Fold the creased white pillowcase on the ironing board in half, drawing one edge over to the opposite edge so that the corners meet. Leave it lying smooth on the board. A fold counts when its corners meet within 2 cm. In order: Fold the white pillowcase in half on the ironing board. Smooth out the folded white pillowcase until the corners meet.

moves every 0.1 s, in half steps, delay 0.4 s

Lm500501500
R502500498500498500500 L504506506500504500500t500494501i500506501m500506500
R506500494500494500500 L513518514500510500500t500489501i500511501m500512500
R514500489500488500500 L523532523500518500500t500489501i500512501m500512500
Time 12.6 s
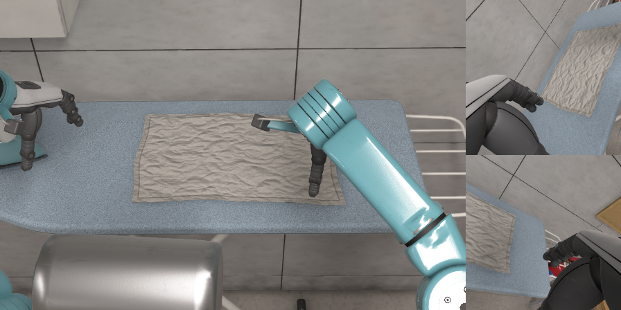C545 R538680430500600500549500587096t515488623i521606624m504606625e566662355 L427674440500600500451500413096t515512623i521394624m504394625e366679423

R521500483500484500500 L531544531500524500500t500487500i500512500m500512500
R529500475500478500500 L536554539500528500500t500488500i500511500m500512500
R533500471500474500500 L540562544500534500500t500488500i500511500m500512500
R537500469500470500500 L542568544500536500500t500488500i500511500m500512500
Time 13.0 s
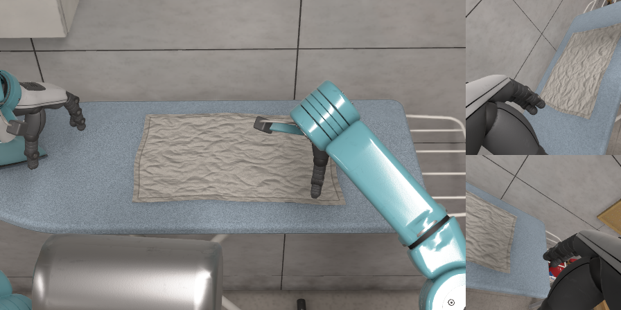C545 R540680429500600500544500590096t515488623i521606624m504606625e569662354 L431679443500600500443500418080t515501624i521406626m504406625e366681424

R539500468500468500500 L542572544500536498500t500494500i500503500m500501500
R539500466500468500500 L540574542500536498500t501480498i500511499m500505499
R537500467500470500500 L538574543500536500500t500499500i500503500m500503500
R535500471498472500500 L538576541500534500500t500494499i500507499m500505499
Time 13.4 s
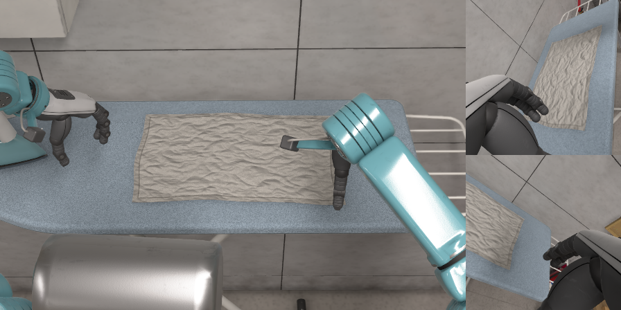C545 R546680423500600500528499596096t515488623i521606624m504606625e577667347 L438691451499600500426499432055t515489624i521418626m504418625e365688426

R531500473498474500500 L535578537502534498500t499506500i500498500m500502500e508516512
R525500479498478500500 L531576533502524498500e508512510
R519500483500484500500 L527568529t500504501
R514500489500492500500 L521556523500502500500
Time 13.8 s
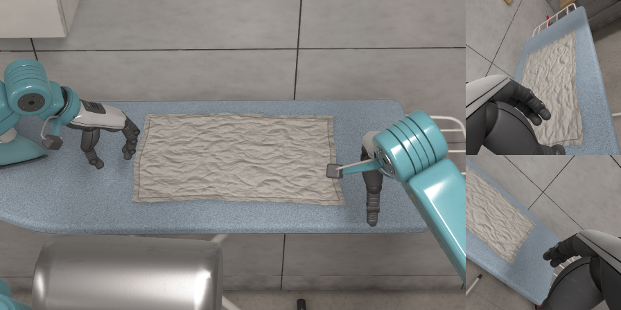C545 R554680416500600501505499600096t515488623i521606624m504606625e584672340 L447707461499600499411499454041t515480624i521425625m504423625e367693428

R506500496500496500500 L513542516
R500500498 L506524508
L504510504
hold
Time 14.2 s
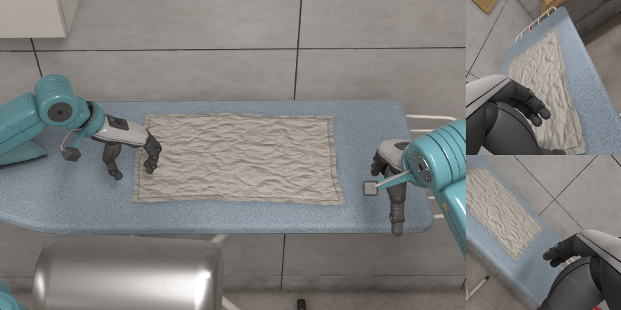C545 R559680413500600500493500600096t515488623i521606624m504606625e586675336 L453722467500600500407500465045t515483624i521423625m504423625e369696431

hold
hold
L498510500
L498528500
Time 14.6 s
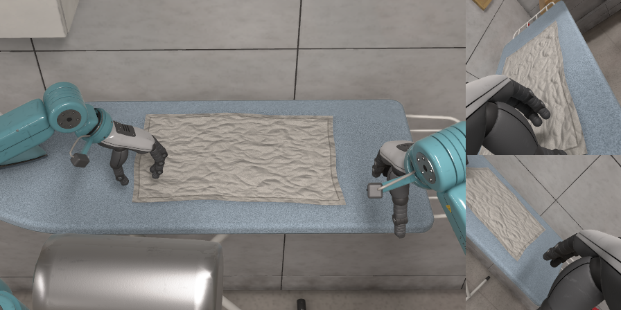C545 R559680412500600500492500600096t515488623i521606624m504606625e586675336 L454725468500600500407500464045t515483625i521423625m504423625e369697431

L498538500
L500536500
L500526500
L500516500
L500508500
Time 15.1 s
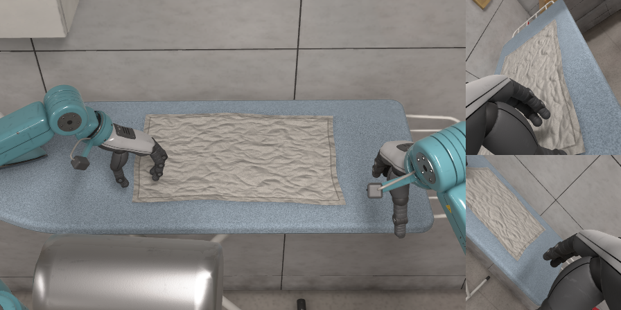C545 R559680412500600500492500600096t515488623i521606624m504606625e586675336 L454729468500600500407500464045t515483625i521423625m504423625e368698430

L500506500
L500506500
L500506500
L500504500
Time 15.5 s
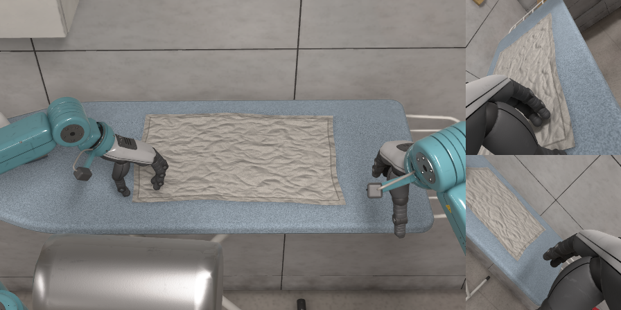C545 R559680412500600500492500600096t515488623i521606624m504606625e586675336 L454734468500600500407500464045t515483625i521423625m504423625e368700430

hold
hold
hold
L500504500
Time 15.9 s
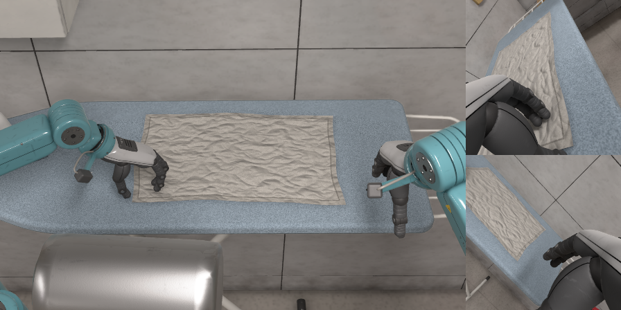C545 R559680412500600500492500600096t515488623i521606624m504606625e586675336 L454735468500600500407500464045t515483625i521424625m504423625e368700430

L500506500
Li500499501
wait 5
Lt500495500i500504500m500503501
Lt500494500i500506500m500504501
Lt500494500m500505501
L498508498t500495500i501507500m500506500
Lt500495499i501507499m500506499
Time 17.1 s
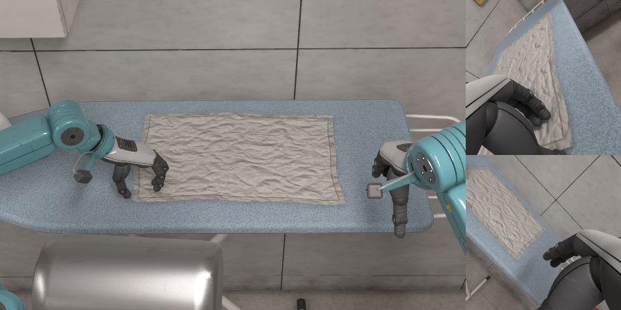C545 R559680412500600500492500600096t515488623i521606624m504606625e586675336 L454735468501600500407501464044t515483625i521424626m504424625e367700430

Lt500495499i500508499m500506499
Lt500495500i500503500m500506500
Lm500505500
Lt500497500i500502499m500505500
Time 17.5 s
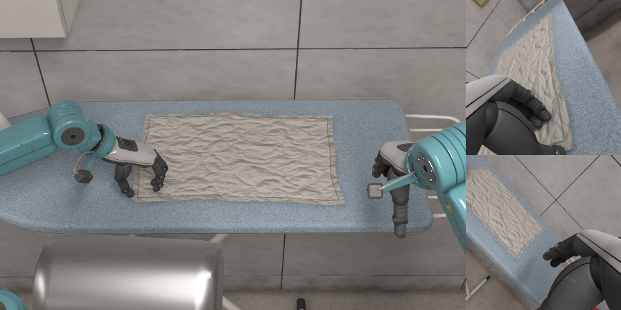C545 R559680412500600500492500600096t515488623i521606624m504606625e586675336 L454735468501600501407501464034t515477625i521428626m504428626e367700430

Lt500496500i500502499m500506500
Lt500496500m500505500
Lt500496500i500501500m500505500
Lt500496500m500501500
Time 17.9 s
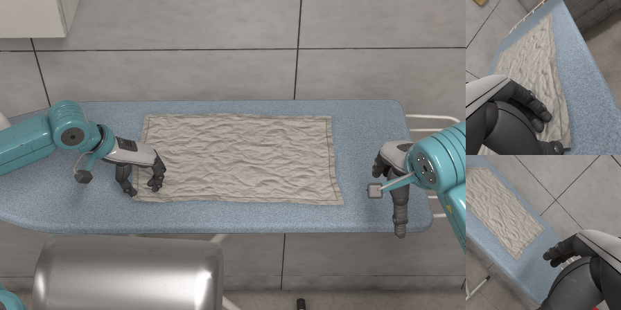C545 R559680412500600500492500600096t515488623i521606624m504606625e586675336 L454735468501600500407501464024t516471625i521429626m504436625e367700430

Lt499495500
hold
Lt500495500
Lt500495500
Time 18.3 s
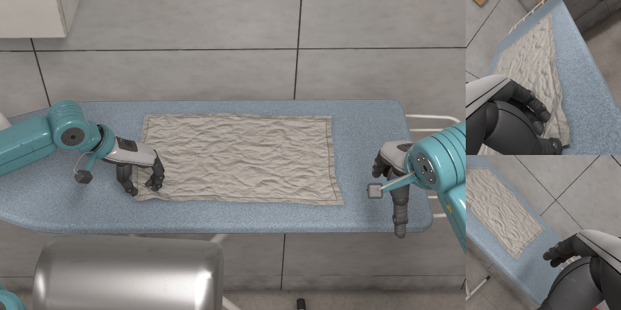C545 R559680412500600500492500600096t515488623i521606624m504606625e586675336 L454735468501600501407501464018t516467625i521430625m504439626e367700430

Lt500495500
Lt500495500
Lt500493500
Lm500501500
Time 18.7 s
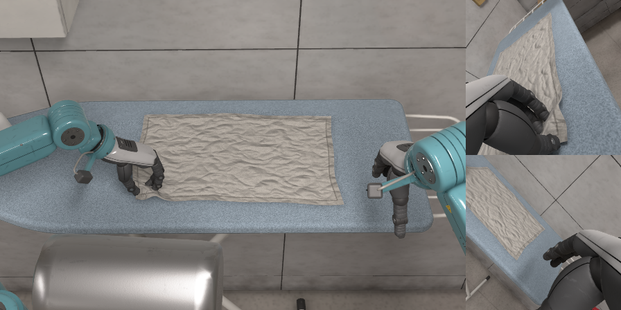C545 R559680412500600500492500600096t515488623i521606624m504606625e586675336 L454735468501600500407501464014t515463625i521429625m504438626e367700430

Lt500494499
Lt501494498i500506499m500504499
Lt501490497i500508499m500506499
Lt501487495i500510498m500507498
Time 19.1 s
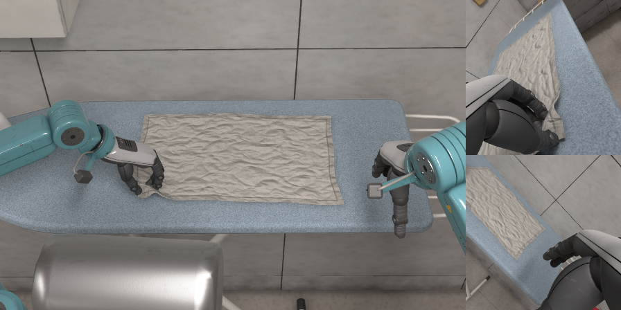C545 R559680412500600500492500600096t515488623i521606624m504606625e586675336 L454734468500600500407501464011t515459626i521429626m504437626e367700430

Li500510498
Lt501487496
hold
L498504500m500504499
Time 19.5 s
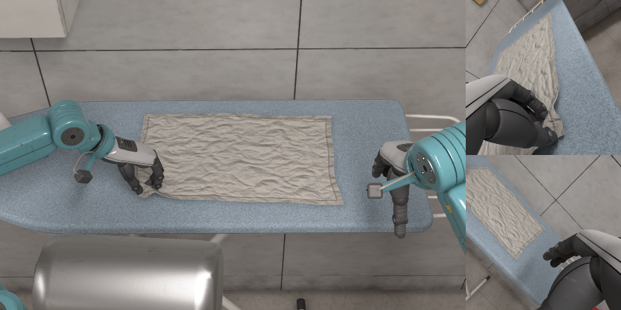C545 R559680412500600500492500600096t515488623i521606624m504606625e586675336 L454735468500600500407501464007t515457625i521430626m504439626e367700430

L500496502
L504486506
L510478510i499506499
L512478512m501505498
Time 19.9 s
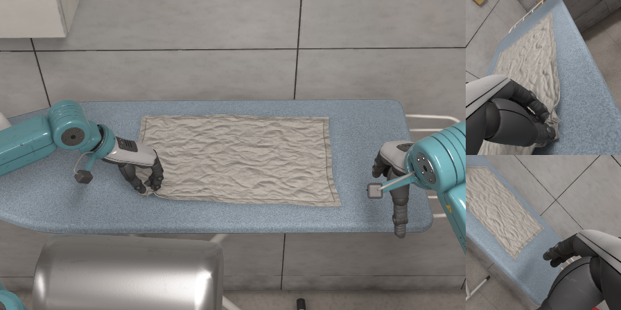C545 R559680412500600500492500600096t515488623i521606624m504606625e586675336 L454735468500600500407500464000t516451624i521433625m504441625e367700430

L508488508t500492497
hold
hold
L510492510
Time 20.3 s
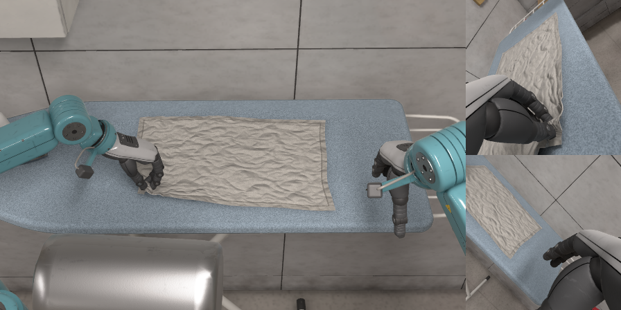C545 R559680412500600500492500600096t515488623i521606624m504606625e586675336 L455731470500600500407500464000t516451624i521436625m504441626e370699432

L523486519t500489496i500506498m500506498
L537488531i500507498
L550492540502502500500t501488495
L558496546
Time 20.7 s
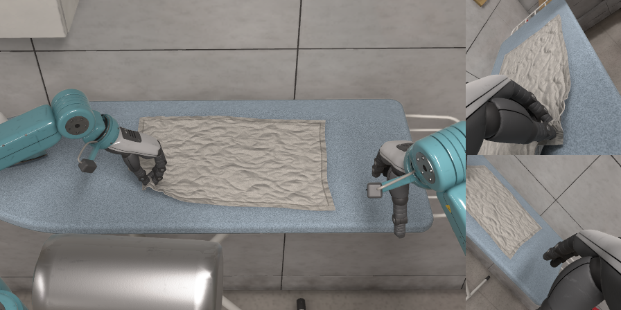C545 R559680412500600500492500600096t515488623i521606624m504606625e586675336 L456730470500600500407500464000t516451624i521436625m504441626e371698433

L562498546500506500500m501506497e571488533
L566500541500516500500e575490529
L568500537502526500500
L569502533502530500500
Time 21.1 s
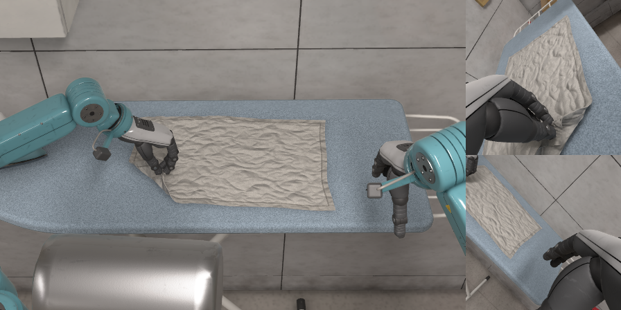C545 R559680412500600500492500600096t515488623i521606624m504606625e586675336 L465728478500600500406500465000t516451624i521436625m504441626e382697439

L573502529502530500500
L575500521506528500500
L577500513510526500500
L576500505512524500500
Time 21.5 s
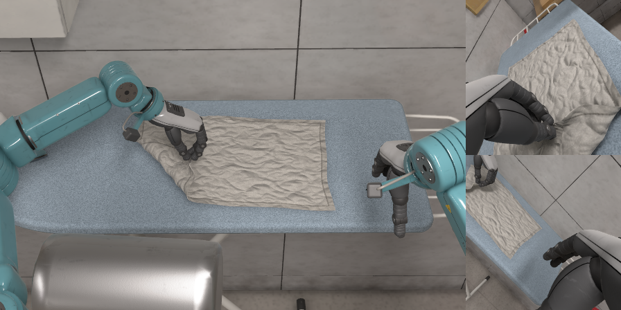C545 R559680412500600500492500600096t515488623i521606624m504606625e586675336 L479728486499600500402499479000t516451624i521437625m504441626e401696445

L576500499512524500500
L576500487512524500500
L573500477512524498500
L569500467512524498500e550492488
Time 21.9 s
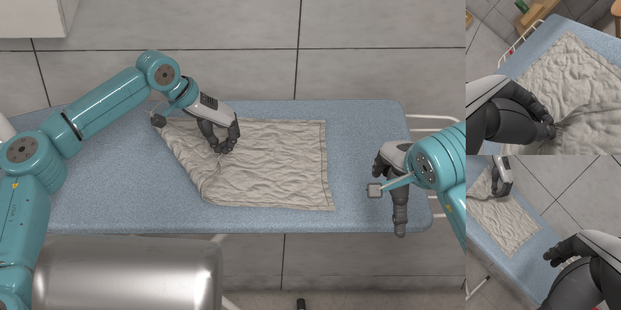C545 R559680412500600500492500600096t515488623i521606624m504606625e586675336 L495728491500600504400500500000t516451624i521437625m504441626e421695447

L564500459512524498500
L560502452512524498500
L556504446510524496500
L550506446508524496500
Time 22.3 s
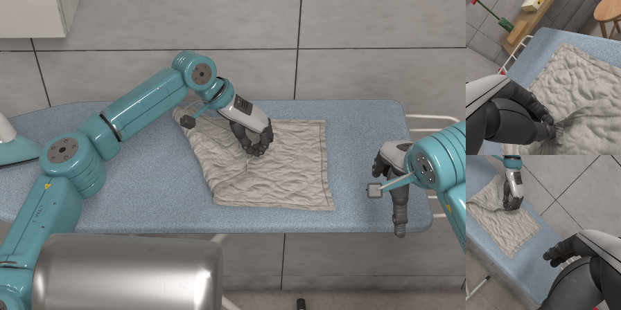C545 R559680412500600500492500600096t515488623i521606624m504606625e586675336 L512728487502599513402500518000t516451624i521437625m504441626e436695444

L546506448508522496500
L536504457508518496500
L525504467506512498500
L513502483502506498500
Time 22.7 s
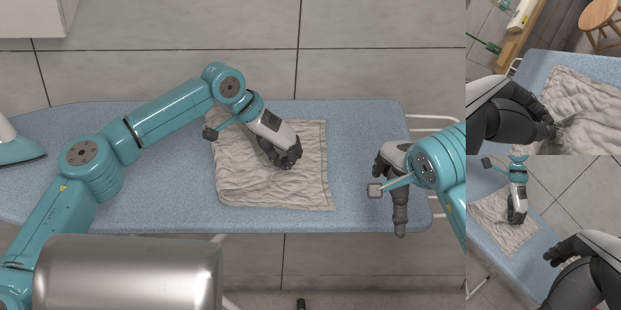C545 R559680412500600500492500600096t515488623i521606624m504606625e586675336 L526729476508598520407500538000t516451624i521437625m504441626e441695443

hold
hold
hold
L502500500
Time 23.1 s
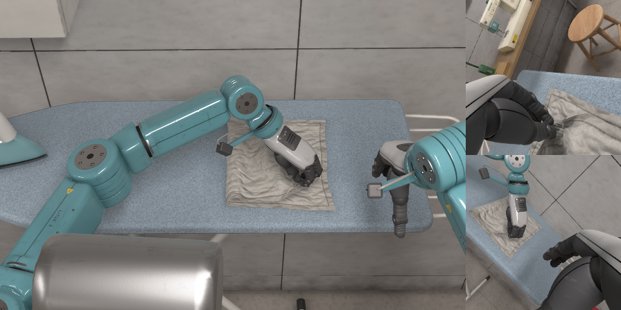C545 R559680412500600500492500600096t515488623i521606624m504606625e586675336 L532729469512596523411500546000t516451624i521437625m504441626e444696442

L512502500
L524502497
L530502495
L528502495
L516502497
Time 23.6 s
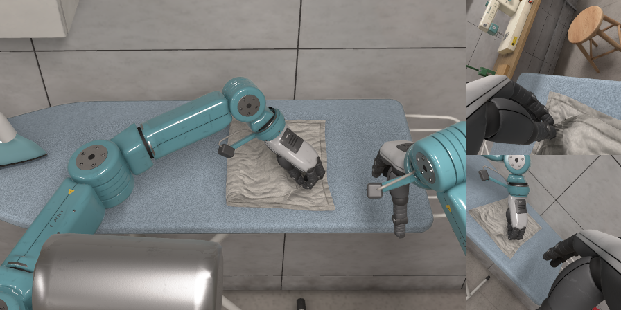C545 R559680412500600500492500600096t515488623i521606624m504606625e586675336 L532729469512597523411500546000t516451624i521437625m504441626e445697441

L506500500
hold
hold
hold
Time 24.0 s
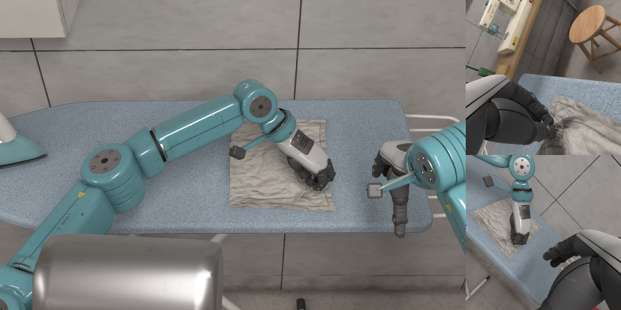C545 R559680412500600500492500600096t515488623i521606624m504606625e586675336 L538730468512597523411500546000t516451624i521437625m504441626e451696438

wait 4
Lt500493497i500505498m500504498
Lt499509501i500497500m500495500
Lt499525501i500490501m500486500
Lt499529501i500488501m500484500
Lt499524500
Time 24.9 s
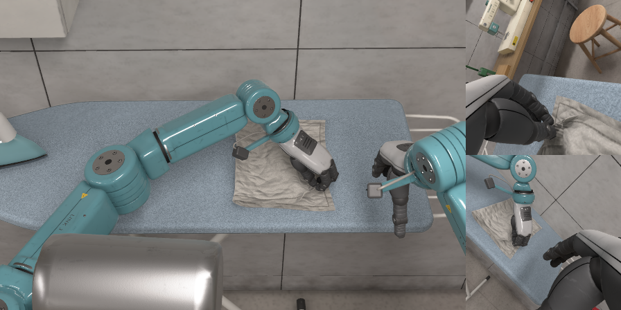C545 R559680412500600500492500600096t515488623i521606624m504606625e586675336 L538730468512597523411500546000t516451624i521437625m504441626e451696438

Lm500494500
hold
hold
hold
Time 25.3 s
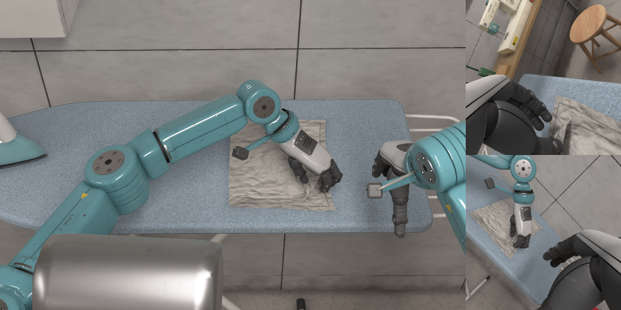C545 R559680412500600500492500600096t515488623i521606624m504606625e586675336 L538730468512597523411500546035t515477625i521426626m504427625e451696438

hold
L498490502
L496474502
L490464504498490500500e492472500
L484464509494478502500e482472505
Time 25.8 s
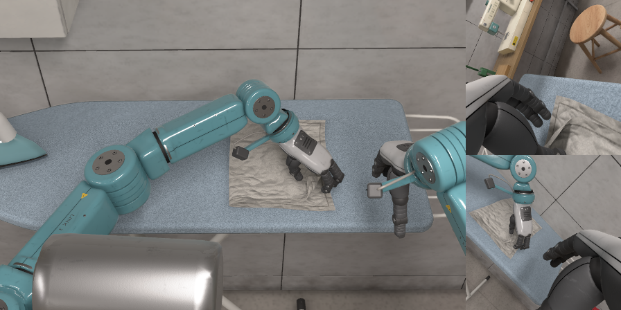C545 R559680412500600500492500600096t515488623i521606624m504606625e586675336 L538730468512597523411500546042t515482625i521425626m504425625e451696438

L476466513490470500500e472478511
L473472519490466500500
L467474521490464500500
L463480521490464500500
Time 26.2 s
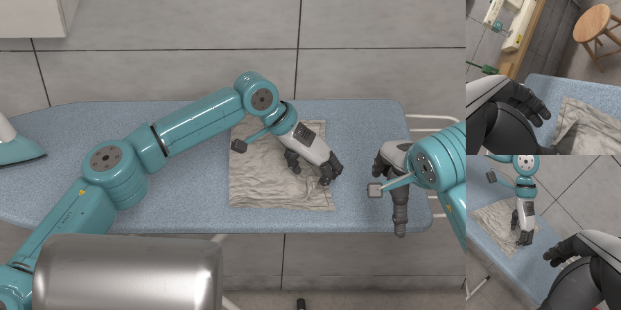C545 R559680412500600500492500600096t515488623i521606624m504606625e586675336 L536723469510597522408500539042t515482625i521425626m504425625e450692438

L463486523490464500500
L461488524490464500500
L461488524490464498500
L459492524490464498500
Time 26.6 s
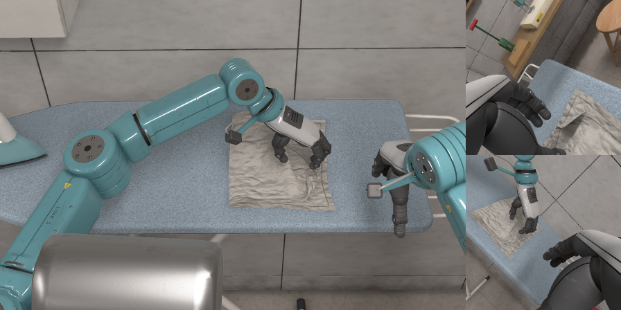C545 R559680412500600500492500600096t515488623i521606624m504606625e586675336 L529718473505598517401502514042t515482625i521425626m504425625e442688441

L459496526490464500500e464484505
L459496526490464500500
L461496522490466500500
L463498521492468500500
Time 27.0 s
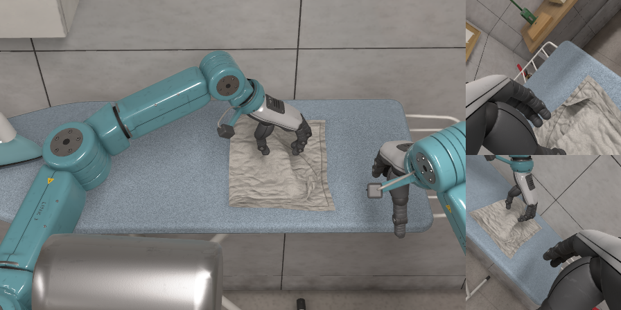C545 R559680412500600500492500600096t515488623i521606624m504606625e586675336 L521716478502599510401503487042t515482625i521425626m504425625e433687444

L471500519492474500500
L476498513494480500500
L486500509496488502500
hold
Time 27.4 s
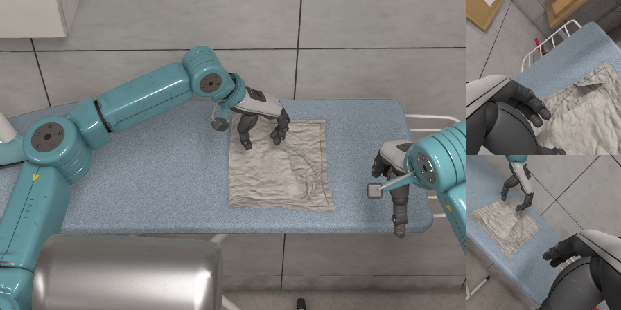C545 R559680412500600500492500600096t515488623i521606624m504606625e586675336 L512715483500600503408501462042t515482625i521425626m504425625e426684444

L500500500500498500500
hold
hold
hold
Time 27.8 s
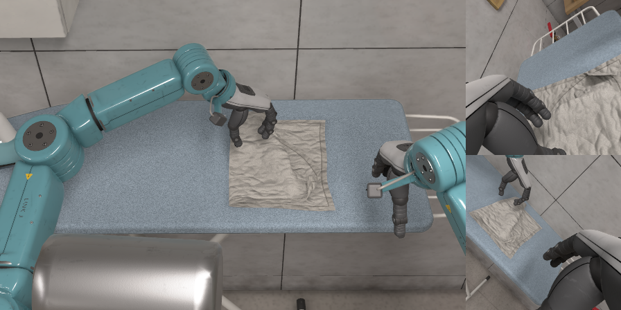C545 R559680412500600500492500600096t515488623i521606624m504606625e586675336 L509715485499600500412499452042t515482625i521425626m504425625e424684444

Rt507504501i500503499m500501500
Rt537527501i501509496m500509499
Rt558557487i503525486m500522495
Rt552583467i505531479m500539482
Rt513590453i505531475m500536479
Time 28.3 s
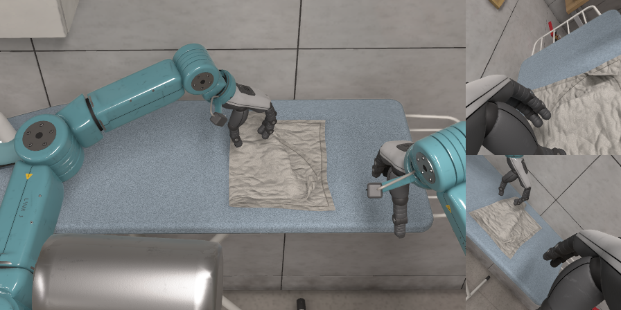C545 R559680412500600500492500600096t516489623i521606624m504606625e586675336 L509715484499600500412500452042t515482625i521425626m504425625e424684444

Rt487565462
Ri501506493m500510491
Rt488511495
Rt491505498i500501499
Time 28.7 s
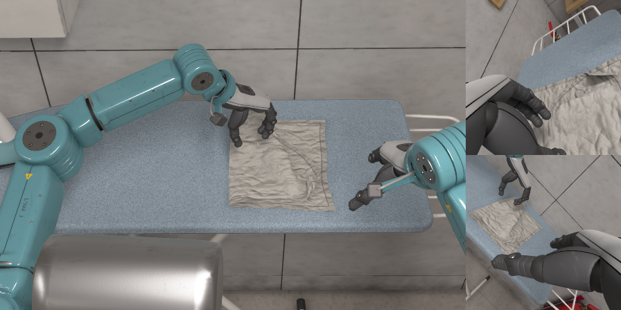C545 R559680412500600500492500600057t581567595i526637605m504643611e586675336 L509715484499600500412500452042t515482625i521425626m504425625e424684444

R496506508500500502500i500500499 L498506504500494500500
R491516518500502506500 L496516510500484500500
R481528535502502508500i500501498 L493526514500476500500
R474538547504504510500t500501500 L493530514500472500500
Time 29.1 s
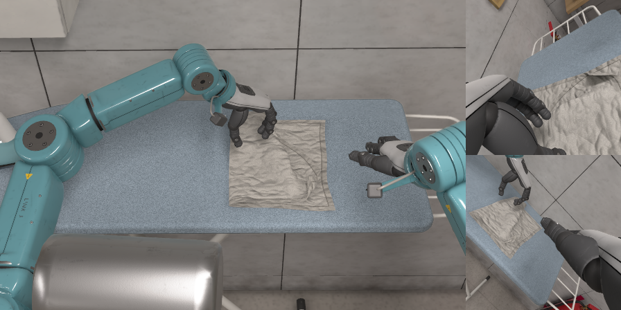C545 R559680412500600500492500600030t560601576i526641600m504653602e586675336 L509715484499600500412500452042t515482625i521425626m504425625e424684444

R468550557505504514500 L493532514500470500500
R467556565507504516500 L494532512500470498500e496498500
R465560569507506516500t500500499 L494534510500470498500
R463560570507506518500t499501500 L494534508502470500500
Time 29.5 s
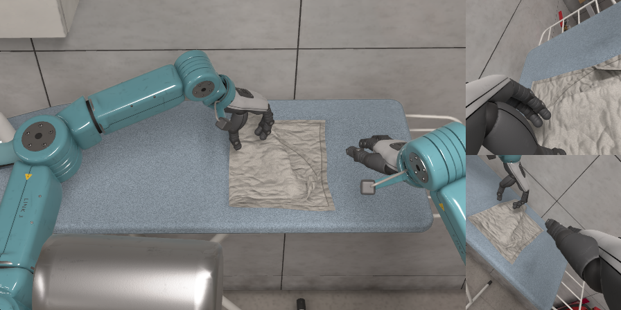C545 R554687421494600502494497600029t556603575i527643597m504653602e586678340 L507721487499600500423499437042t515482625i521425626m504425625e423684445

R463562570507506518500t499500500e489530536 L496536508500478500500
R463564570507506516500t498501500 L498538506500490500500
R463564568509506516500t499500500 L498534504
R465564565509506518500 L498526502
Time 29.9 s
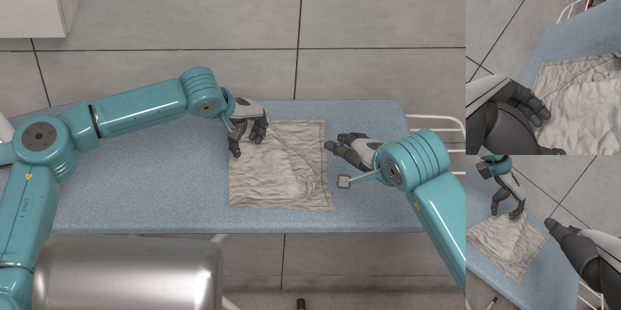C545 R547698434483598506498494600030t558603574i527643597m504653602e585685348 L506727489500600500437500423042t515482625i521425626m504425625e422685445

R467566565507506518500t501500500 L500516500
R465566565507504516500t500501500
R465568563507504516500
R466572561507506516500
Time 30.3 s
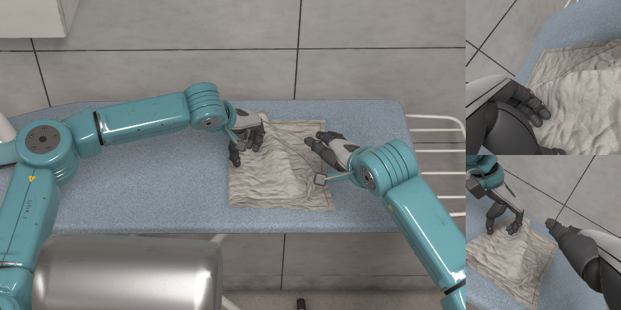C545 R537714451469594512504488599029t556604574i527643597m504653602e581692356 L506734490500600500440500420042t515482625i521424626m504425625e422688446

R470568555504504510500
R474562547502502504500
R479550537
R485538527 Lt501500500
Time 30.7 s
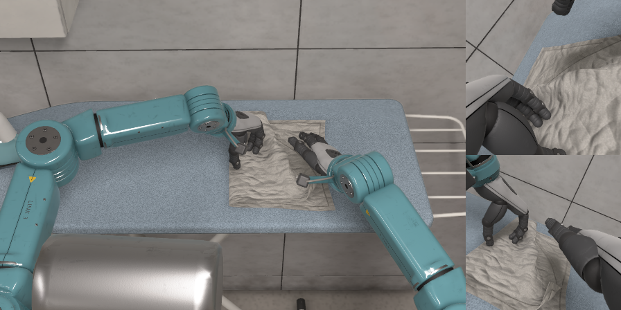C545 R529728464459590517509486599029t555604574i527643597m504653602e575702365 L506734490500600500440501420042t515482625i521424626m504425625e422688446

R493522516502500500500 Li499501500
Lm499500500
hold
R500500500
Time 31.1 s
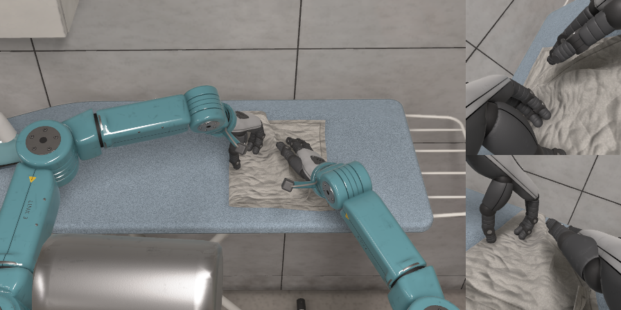C545 R526737471459589518510485598029t555604574i527643597m504653602e569708371 L506734490500600500440501420042t515482624i521424626m504425625e422688446

hold
R500504500 L500504502
R500510500 L500508502
R500514500 Lm501499500
R498516500 Li501500500
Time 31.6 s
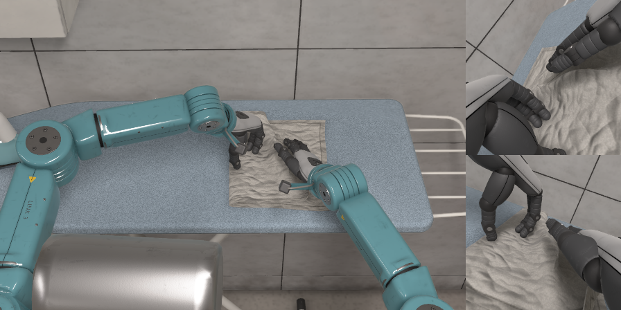C545 R525739472459589518510485598029t555604574i527643597m504653602e568709371 L506734490500600500440501420042t515482624i521425626m503425625e422688446

R498516498
R500514498
R500510500 L500508500
Li500499499
